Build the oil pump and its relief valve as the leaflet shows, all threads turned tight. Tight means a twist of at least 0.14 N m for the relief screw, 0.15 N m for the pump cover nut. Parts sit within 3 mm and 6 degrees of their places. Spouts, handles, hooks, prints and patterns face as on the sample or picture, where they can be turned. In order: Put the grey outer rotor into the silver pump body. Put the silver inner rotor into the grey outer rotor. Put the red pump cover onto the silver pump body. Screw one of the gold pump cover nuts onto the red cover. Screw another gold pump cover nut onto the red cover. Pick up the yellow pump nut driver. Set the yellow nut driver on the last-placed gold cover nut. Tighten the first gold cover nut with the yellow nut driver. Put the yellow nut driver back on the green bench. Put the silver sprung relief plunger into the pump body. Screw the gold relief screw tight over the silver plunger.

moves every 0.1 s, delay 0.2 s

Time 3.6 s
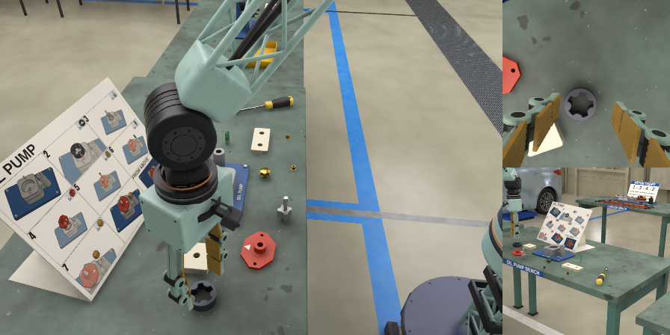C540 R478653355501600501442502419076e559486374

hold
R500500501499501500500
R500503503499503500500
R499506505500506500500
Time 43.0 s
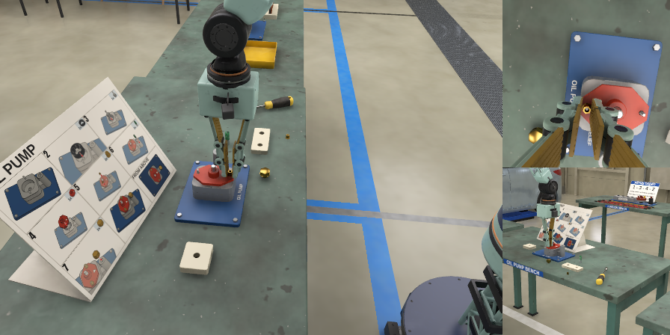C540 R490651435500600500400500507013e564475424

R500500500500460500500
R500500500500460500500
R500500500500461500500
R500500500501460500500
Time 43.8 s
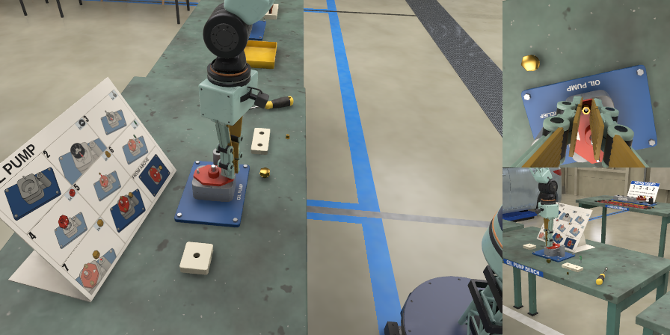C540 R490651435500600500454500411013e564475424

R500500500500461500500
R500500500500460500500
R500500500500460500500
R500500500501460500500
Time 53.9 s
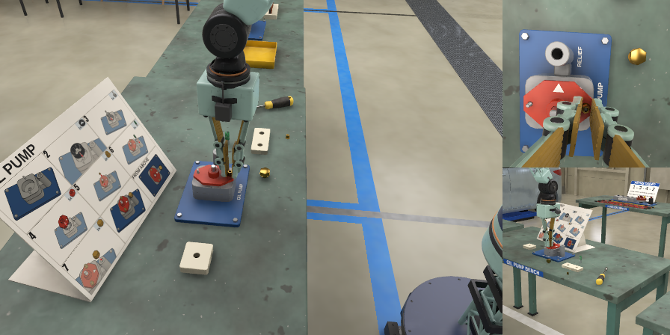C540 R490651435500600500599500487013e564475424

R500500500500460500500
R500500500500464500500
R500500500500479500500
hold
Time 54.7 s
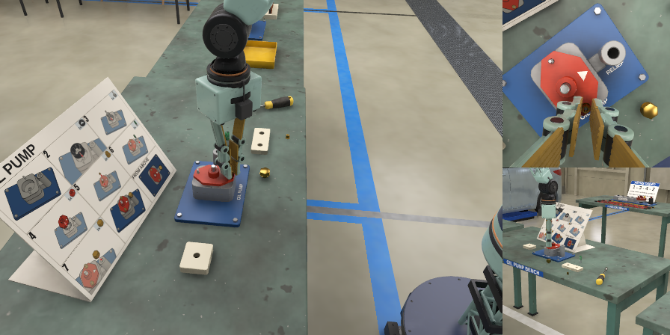C540 R490651435500600500578500563013e564475424

hold
hold
R500500500500511500500
R500500500500527500500
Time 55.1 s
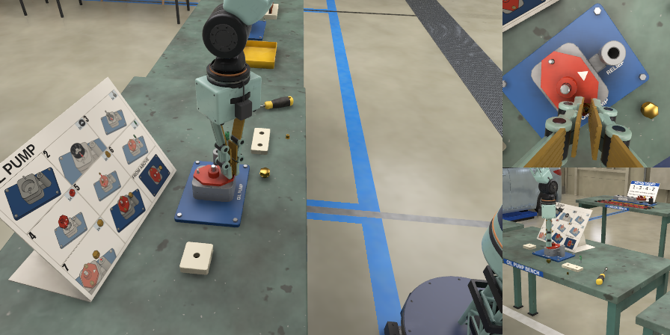C540 R490651435500600500578500563009e564475424

R500500500500537500500
R501500500500540500500
R501500500500540500500
R501500500500540500500
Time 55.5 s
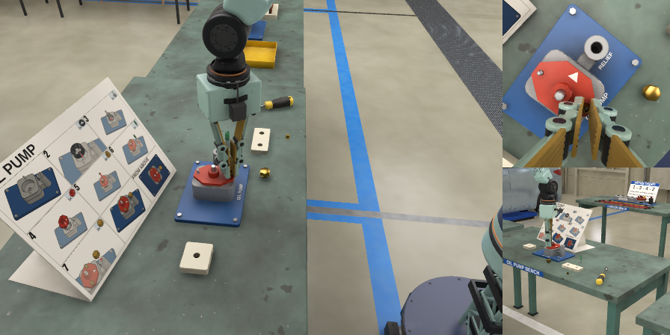C540 R490651435500600500595500532009e564475424

R500500501500540500500
R500500501499539500500
R501500501499540500500
R501500500500540500500
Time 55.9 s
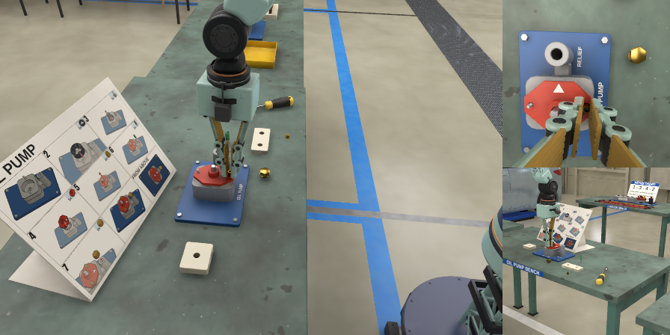C540 R490651435500600500596501471009e564475424

R501500500501540499500
R501500500500540499500
R501500500499540500500
R501500500499540500500
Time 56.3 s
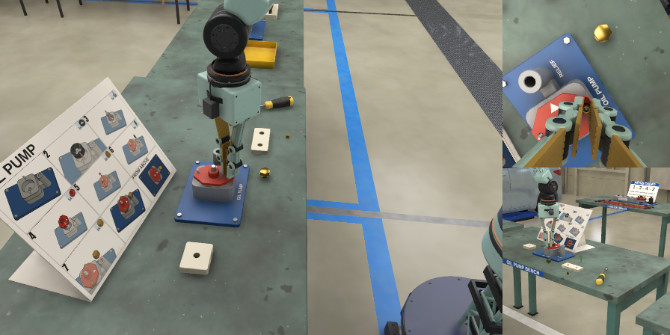C540 R490651435499600500567501426009e564475424

R501500500500540500500
R501500500500539499500
R501500500500539499500
R501500500500540500500
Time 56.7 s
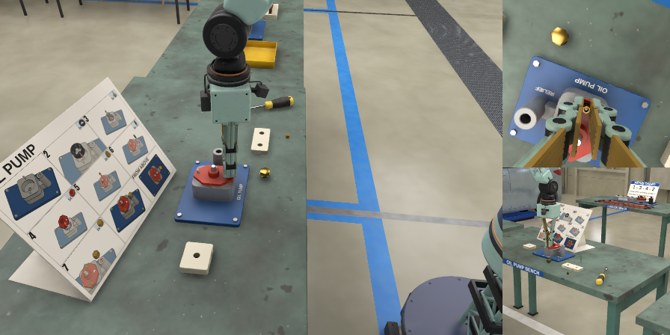C540 R490651435499600500503500400009e564475424

R501500500500540500500
R501500500499540500500
R501500500499540500500
R501500500500540500500
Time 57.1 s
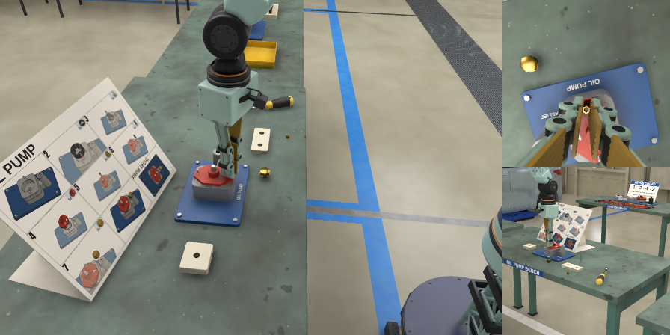C540 R490651435499600501451500413009e564475424

R500500500500540500500
R500500500499540500500
R500500500499539500500
R500500500500539500500
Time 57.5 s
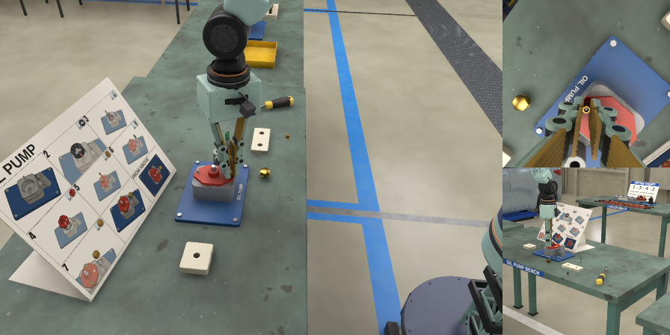C540 R490651435500600501406500465009e564475424

R500500500500540500500
R500500500500540500500
R500500500500540500500
R500500500500540500500
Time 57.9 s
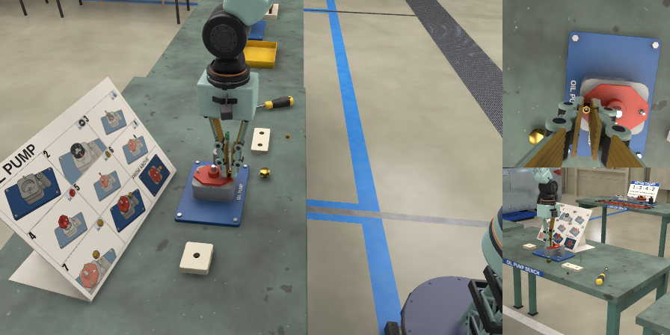C540 R490651435500600500403500525009e564475424

R500500500500540500500
R500500500500539500500
R500500500500540501500
R500500500500539501500
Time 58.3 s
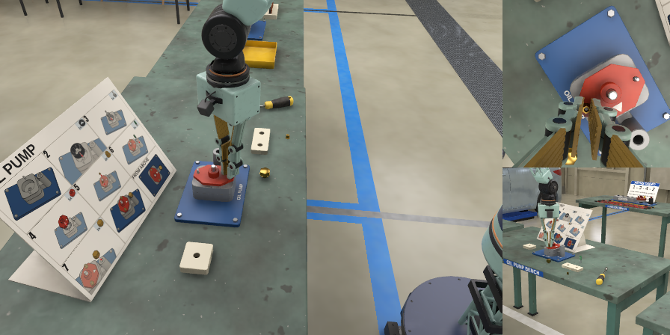C540 R490651435500600500430500572009e564476424

R500500500500526500500
hold
hold
R500500500500500501510
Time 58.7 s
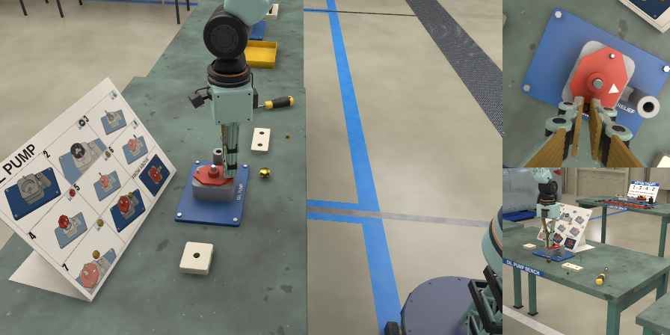C540 R490651435500600500484500599009e564475424

R500500500500500500504
R500500500500500500500
hold
R500499500500499500500
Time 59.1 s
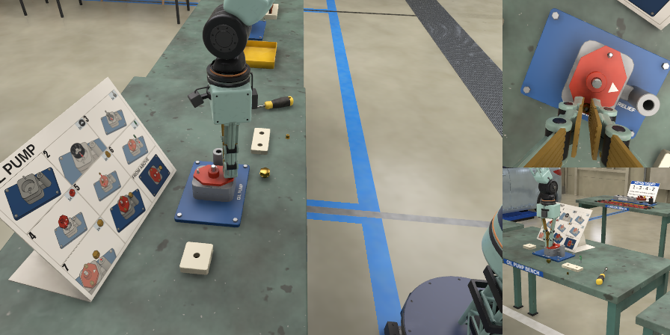C540 R490651435500600500485500599009e564475424

R500500500500486500500
R500500500500470500500
R500500500500462500500
R500500500500460500500
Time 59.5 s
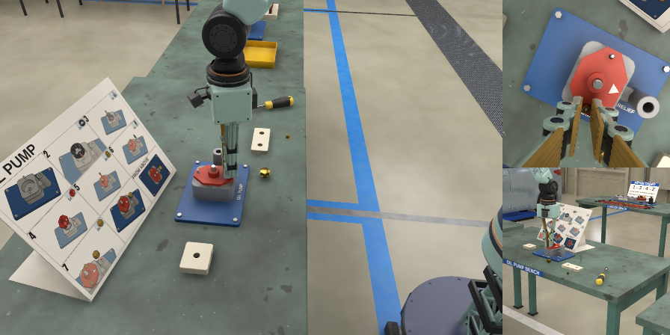C540 R489651435500600500481500598013e564475424

R500500500500460500500
R500500500500460500500
R500500500500460500500
R500500500500460500500
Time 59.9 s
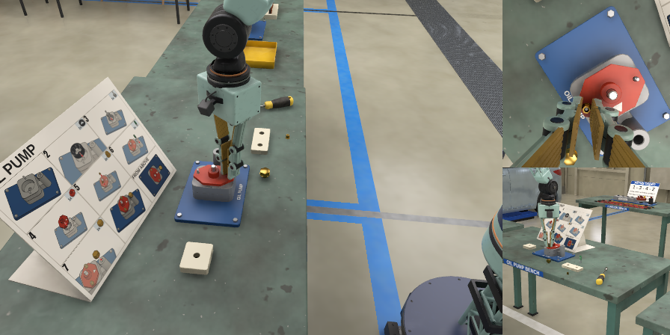C540 R490651435500600500425500566013e564475424

R500500500500460500500
R500500500500460500500
R500500500500460500500
R500500500500460500500
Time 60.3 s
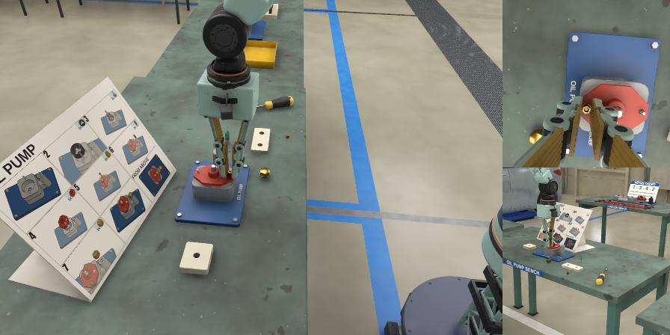C540 R490651435500600500401500510013e564475424

R500500500501460500500
R500500500501461500500
R500500500500461500500
R500500501500460500500
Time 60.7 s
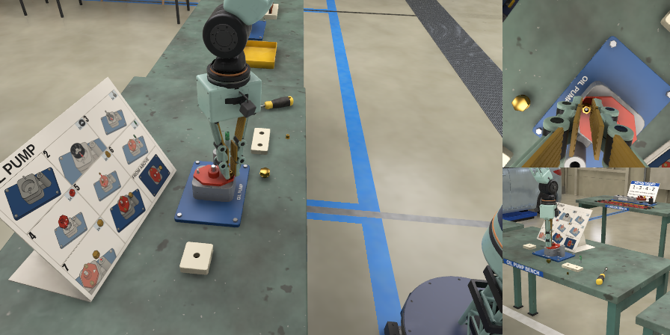C540 R490651435500600500413500450013e564475424

R500500500500460500500
R500500499500460500500
R500500500500460500500
R500500500500460500500
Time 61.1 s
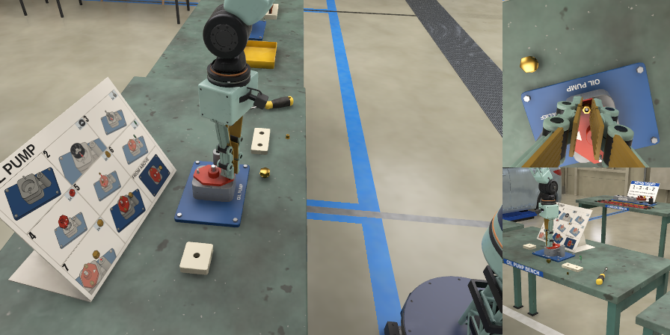C540 R490651435499600500458500409013e564475424

R500500500501460500500
R500500500501461500500
R500500500500460500500
R500500501500460500500
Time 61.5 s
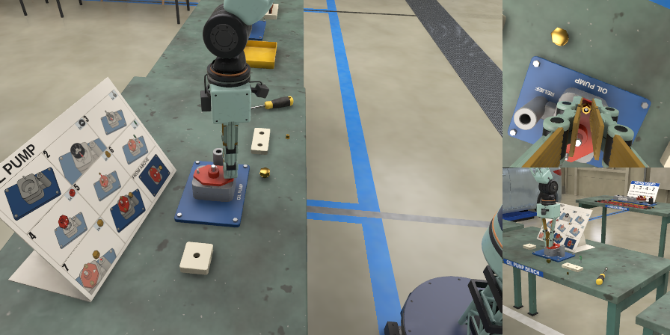C540 R490651435499600500519500402013e564475424

R500500500500460500500
R500500500500461500500
R500500500500460500500
R500500500500460500500
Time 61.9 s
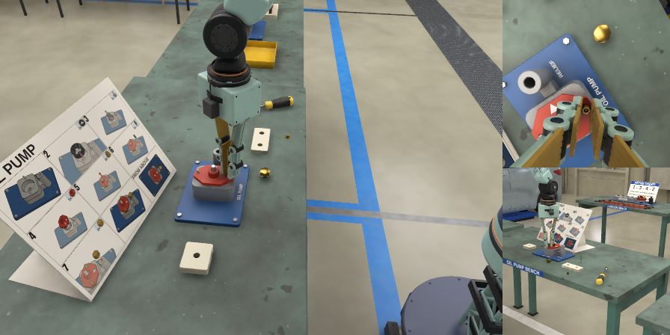C540 R490651435499600500572500431013e564475424

R500500500501460500500
R500500500501460500500
R500500500500460500500
R500500500500460500500
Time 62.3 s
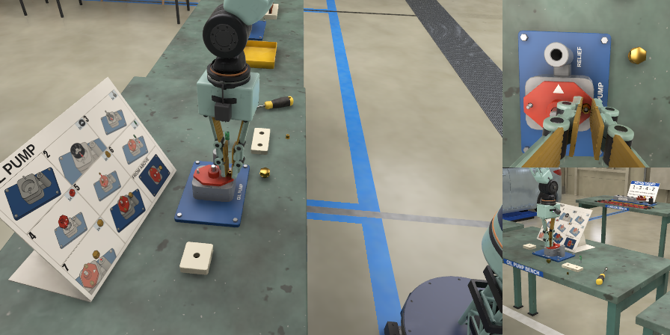C540 R490651435500600500599500486013e564475424

R500500500500461500500
R500500500500463500500
R500500500500477500500
R500500500
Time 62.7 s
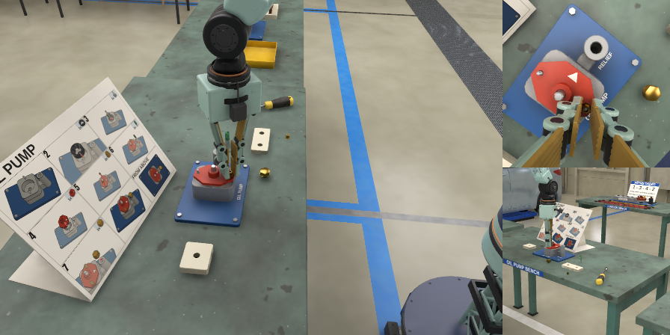C540 R490651435499600500589500546013e564475424

hold
hold
R500500500500501500487
hold
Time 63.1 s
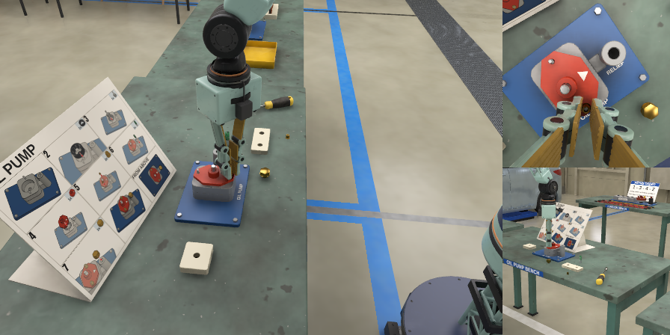C540 R490651435499600500578500563013e564475424

hold
hold
hold
hold
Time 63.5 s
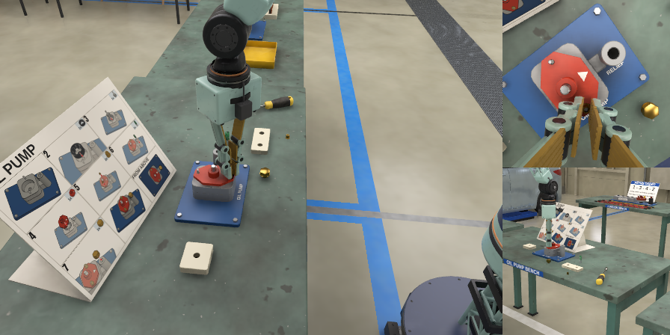C540 R490651435499600500578500562010e564475424

R500500500500509500500
R500500500500525500500
R500500500500536500500
R500500500500540500500
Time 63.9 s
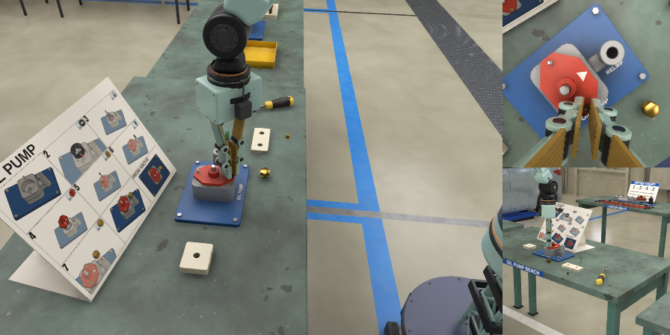C540 R490651435499600500579501561009e564475424

R500500500500540500500
R500500500500540500500
R500500500499540500500
R500500500499540500500
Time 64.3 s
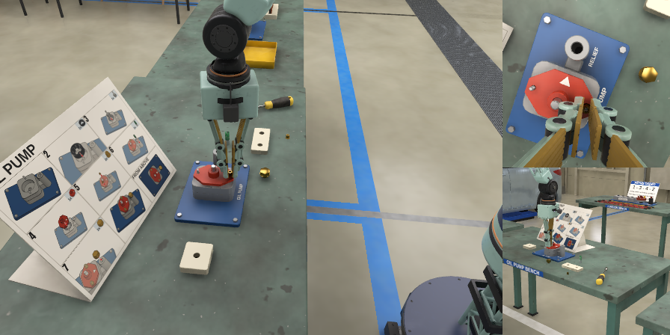C540 R490651435500600500600500503009e564475424

R500500500500540500500
R500500500501540500500
R500500500500540500500
R500500500499539500500
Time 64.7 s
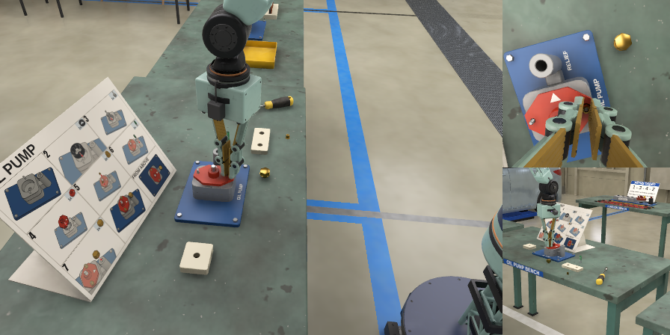C540 R490651435500600500587500451009e564475424

R500500500499539500500
R500500500500540500500
R500500500500540500500
R500500500500540500500
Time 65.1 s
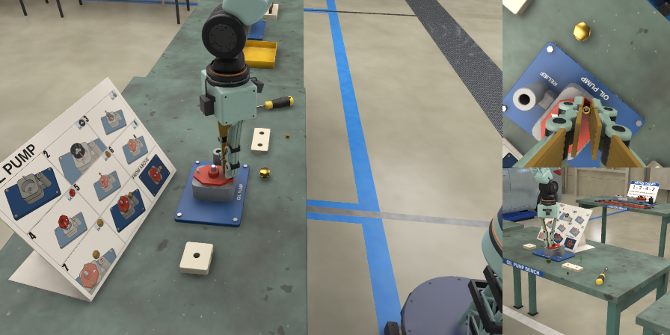C540 R490651435500600500543500409009e564476424

R500500500500540500500
R500500500500540500500
R500500500500539500500
R500500500500540500500
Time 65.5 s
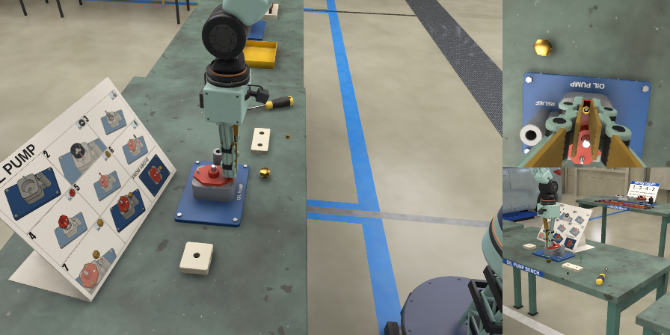C540 R490651435500600500482500402009e564476424

R500500500500540500500
R500500500500540500500
R500500500500540501500
R500500500500540501500
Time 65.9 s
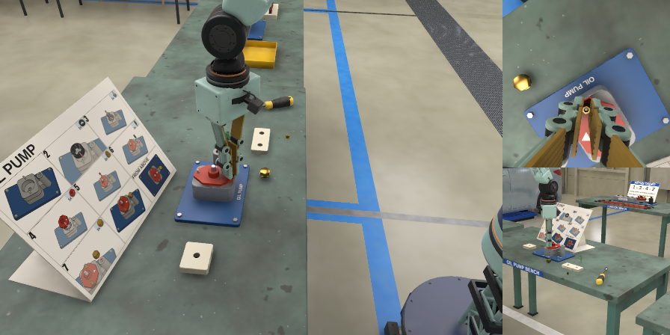C540 R490651435500600500428500431009e564476424

R500500500500540500500
R500500500499539499500
R500500500499540500500
R500500500500540501500
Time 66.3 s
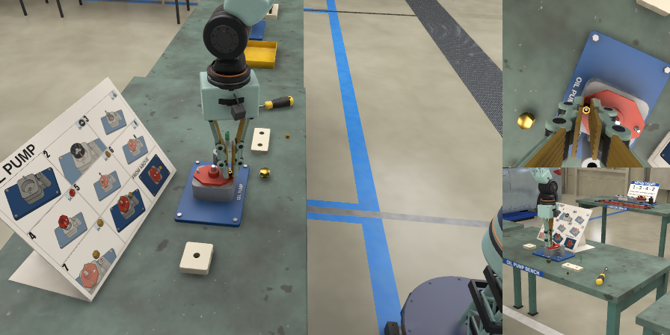C540 R490651435500600501400500493009e564475424

R500500500501540500500
R500500500500540500500
R500500500499539500500
R500500500499540501500
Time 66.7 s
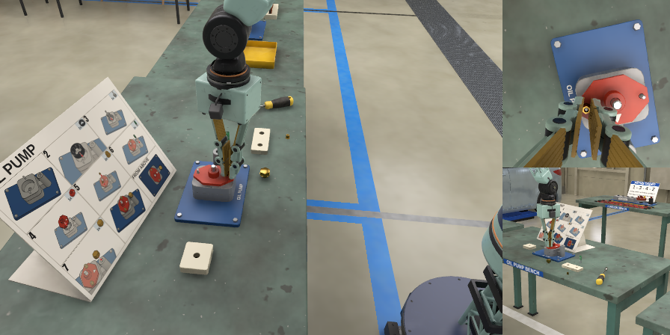C540 R490651435500600501415499552009e564476424

R500500500500540500500
R500500500501539500500
R500500500500527500500
R500500500499511500500
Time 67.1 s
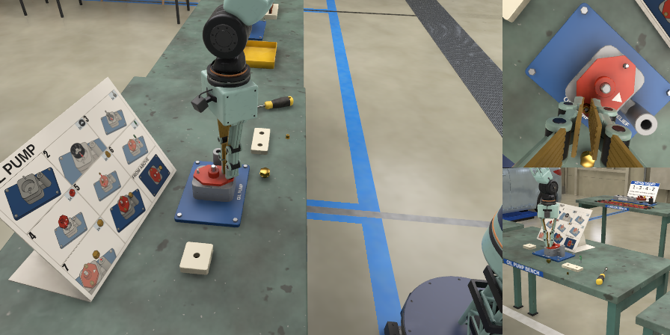C540 R490651435500600500461500592009e564475424

hold
hold
R500500500501499500510
R500500500501500500504
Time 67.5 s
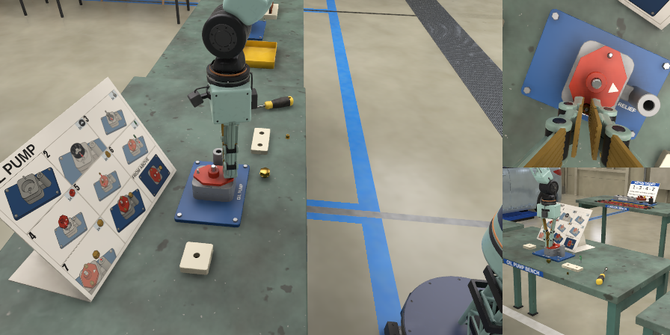C540 R490651435500600499485501599009e564476425

R500500500500500500500
hold
R500500500500495500500
R500500500500480500500
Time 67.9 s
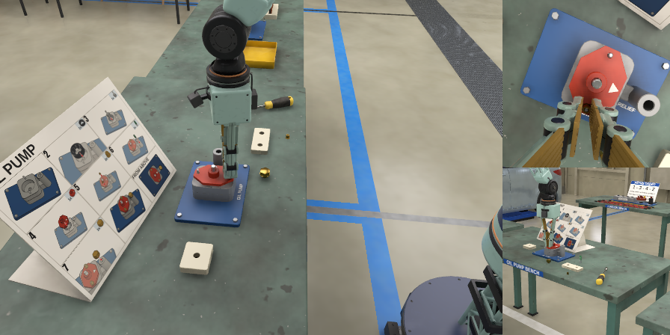C540 R490651435500600500485500599012e564476424

R500500500500466500500
R500500500500461500500
R500500500500461500500
R500500500500461500500
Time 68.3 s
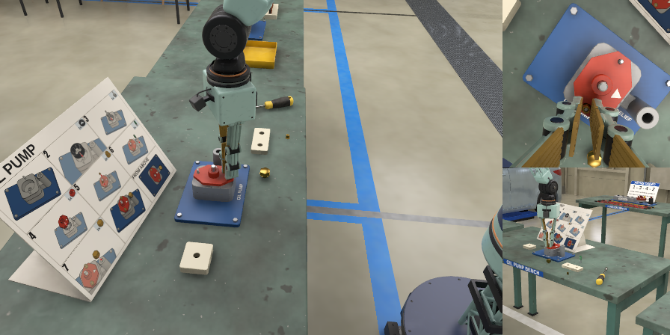C540 R490651435500600500457500590013e564476424

R500500500500461500500
R500500500500461500500
R500500500500461500500
R500500500500461500500
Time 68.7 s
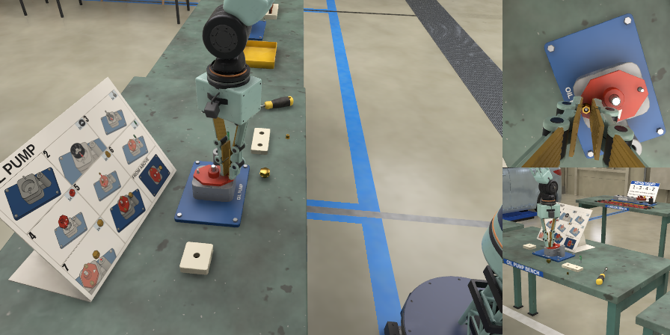C540 R490651435500600500413500550013e564475424

R500500500500461500500
R500500500500461500500
R500500500501461500500
R500500500501460500500
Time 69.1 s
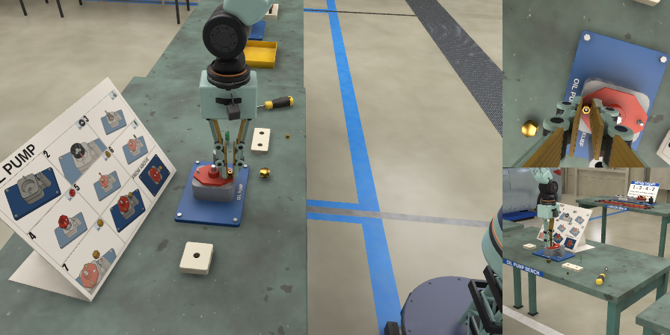C540 R490651435500600500400500491013e564475424

R500500500500461500500
R500500500500461500500
R500500500500461500500
R500500500500461500500
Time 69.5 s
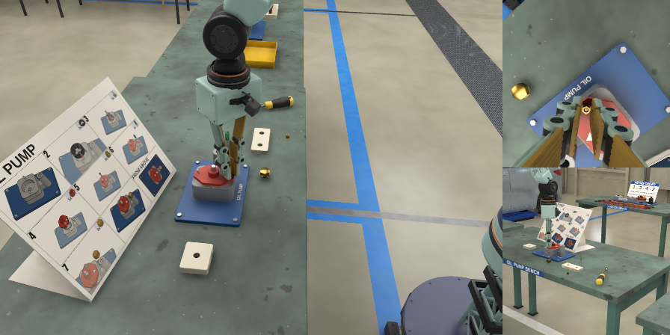C540 R490651435499600500424500435013e564475424

R500500501500461500500
R500500500500461500500
R500500500500461500500
R500500500501461500500
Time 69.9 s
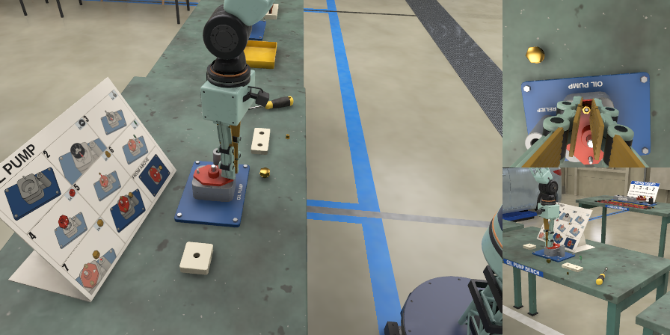C540 R490651435499600500474500403013e564475424

R500500500501461500500
R500499499500461500500
R500500500500461500500
R500500500500461500500
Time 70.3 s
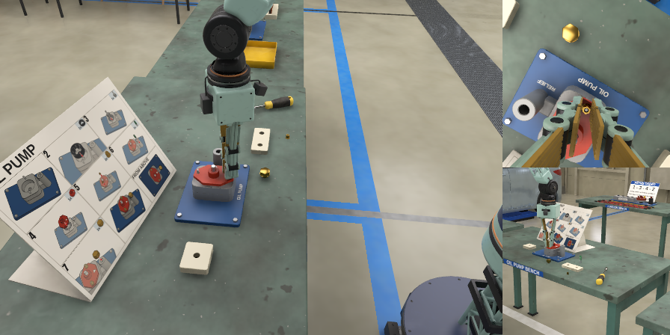C540 R490651435499600500534500406013e564475424

R500500500500461500500
R500500500500461500500
R500500500500473500500
hold
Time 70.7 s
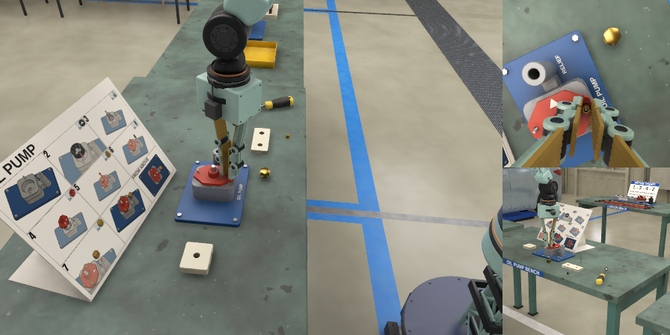C540 R490651435499600500582500442013e564475424

R500500500500499500500
R500500500
R500500500500500500487
hold
hold
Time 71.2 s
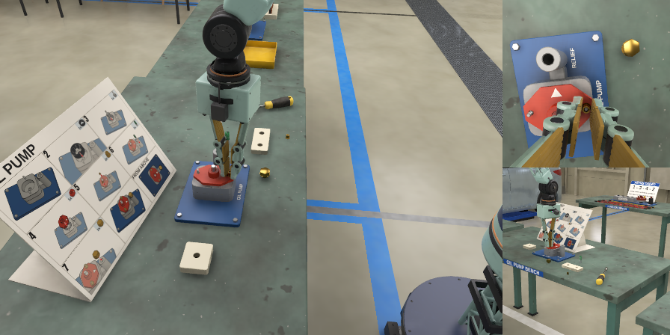C540 R490651435500600500593500464013e564475424

hold
hold
R500500500500512500500
R500500500500528500500
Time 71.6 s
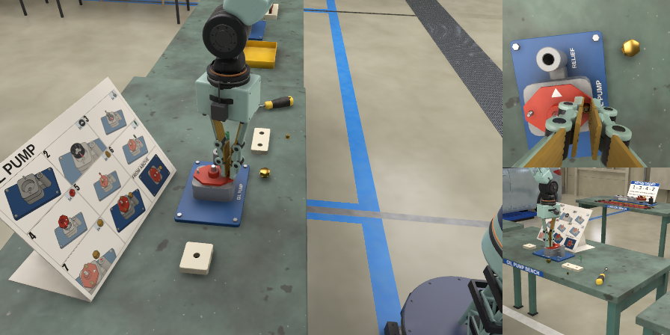C540 R490651435500600500593500464009e564475424

R500500500500537500500
R500500500500539500500
R500500500500539500500
R500500500500539500500
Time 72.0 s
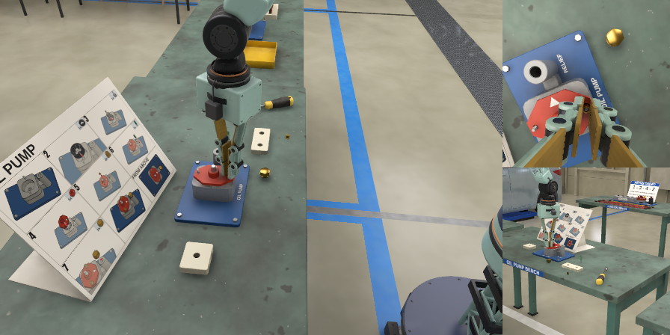C540 R490651435499600500575500434009e564475424

R500500500500539500500
R500500500500539500500
R500500500499538500500
R500500500499538500500
